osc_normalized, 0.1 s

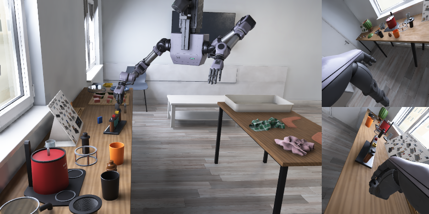R 407 -428 124, 0 0 -100, 99 11 0, 18, tips 14 29 124, 22 62 126, 5 61 125, -12 42 57, -27 39 52. L 517 347 406, 0 0 -100, -100 0 0, 96, tips 15 12 123, 26 -105 124, 5 -106 125, -16 -106 122, -40 -102 103. Base. Camera 2310 773 743, -88 -39 -28, -41 91 3

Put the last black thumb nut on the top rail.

[0.028, -0.029, 0.057, 0.000, -0.004, 0.123, 0.94, 0.000, 0.000, 0.000, 0.000, 0.000, 0.000, 0.000, 0.000, 0.000, 0.000, 0.000, 0.000, 0.000, 0.000, 0.000, 0.000, 0.000, 0.000, 0.000, 0.000, 0.000, -1.00, 0.000, 0.000, 0.000, 0.000, 0.000, 0.000, 0.000, 0.000, 0.000, 0.000, 0.000, 0.000, 0.000, 0.000, 0.000, 0.000, 0.000, 0.000]
